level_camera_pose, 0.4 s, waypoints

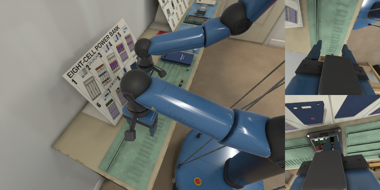R -19 588 507, 0 100 0, 42 0 91, 12. L -33 497 241, 0 100 0, 90 0 -43, 69. Base. Camera 626, -5 79 61, 100 7 0
R495647377500600500542500591012 L492624310500600500590500457069 B500500500

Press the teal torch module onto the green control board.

R495647377500600501542500591027
